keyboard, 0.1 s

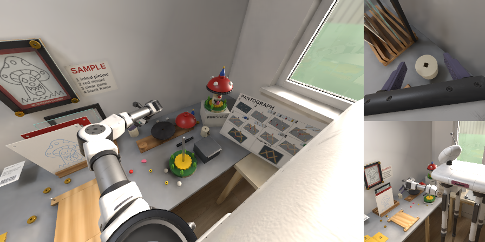R -325 559 574, -77 64 1, 2 1 100, 80. Base. Head -31 43. Camera 1416, 0 68 74, 100 0 0

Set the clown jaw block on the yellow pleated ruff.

> a1 f6
